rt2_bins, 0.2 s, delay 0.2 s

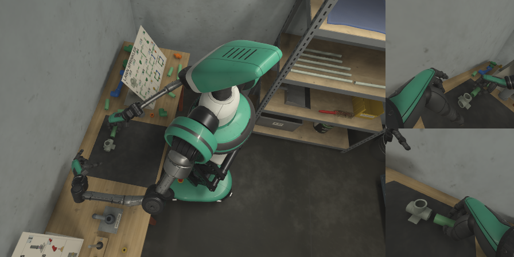R 504 211 37, 4 35 -93, 92 36 17, 9, tips 15 30 124, 16 63 126, 7 45 63, -10 43 56, -22 41 51. L 447 416 152, 7 -77 -64, -100 -1 -9, 72, tips 15 12 123, 16 -105 124, 6 -43 75, -10 -40 66, -21 -39 60. Base. Camera -114 503 1305, 17 -39 -90, -85 -52 7

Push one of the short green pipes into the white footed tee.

0 128 128 128 128 128 128 255 128 123 130 127 133 130 128 128 128 128 128 128 128 128 128 128 128 128 128 128 128 65 128 128 128 128 128 128 128 128 128 128 128 128 128 128 128 128 128 128
